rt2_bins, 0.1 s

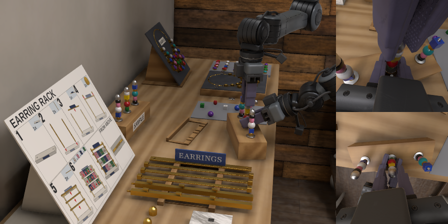R 247 77 141, 0 0 -100, 24 -97 0, 24. L 247 77 75, 83 -26 -50, -30 -95 0, 26. Base. Camera 364 1515 655, 8 -93 -36, -100 -9 1

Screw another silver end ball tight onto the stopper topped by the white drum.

0 128 128 128 128 128 172 189 128 128 128 128 128 128 255 128 128 128
